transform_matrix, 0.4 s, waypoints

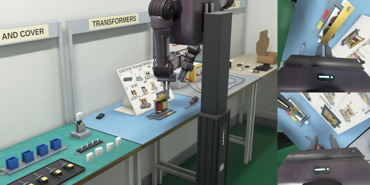R 286 -312 162, 27 33 -91, 77 -63 0, 40. L 266 -119 124, 0 0 -100, 89 46 0, 8. Base. Camera -913 1665 774, 59 -75 -29, -79 -61 -1
right matrix: 0.576 0.773 0.265 0.286 0.700 -0.634 0.328 -0.312 0.422 -0.003 -0.907 0.162; gripper: 0.040
left matrix: -0.463 0.886 0.001 0.266 0.886 0.463 0.002 -0.119 0.002 0.002 -1.000 0.124; gripper: 0.008
base: 0.000 0.000 0.000

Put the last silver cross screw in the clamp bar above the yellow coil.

right matrix: 0.576 0.773 0.265 0.286 0.700 -0.634 0.329 -0.312 0.422 -0.004 -0.907 0.162
left matrix: -0.463 0.886 0.002 0.267 0.886 0.463 0.002 -0.119 0.001 0.003 -1.000 0.122; gripper: 0.000
